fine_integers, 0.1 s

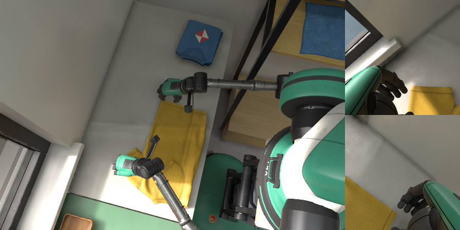R 441 -278 83, 5 0 -100, 100 -1 5, 34, tips 15 22 124, 21 71 125, 4 71 125, -13 72 122, -28 74 109. L 528 31 83, 4 0 -100, -100 1 -4, 34, tips 15 -22 124, 21 -71 125, 4 -71 125, -12 -72 122, -27 -74 109. Base. Camera 319 168 1199, 8 -32 -94, -97 -24 0
44077,-27825,8259,22112,21786,570,3390,1488,2231,12438,2100,7102,12543,406,7139,12529,-1251,7170,12184,-2758,7386,10942,52824,3068,8280,-21895,22151,-463,3382,1476,-2234,12436,2106,-7118,12545,417,-7115,12483,-1235,-7195,12191,-2750,-7374,10883,0,0,0

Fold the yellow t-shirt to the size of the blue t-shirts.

45220,-27952,7225,22327,21805,406,3419,1465,2177,12474,2095,7078,12497,407,7088,12496,-1254,7166,12187,-2752,7372,10942,54658,2697,7247,-21917,22176,-275,3386,1488,-2216,12438,2100,-7095,12557,419,-7130,12488,-1232,-7199,12188,-2746,-7391,10883,13,6,-1
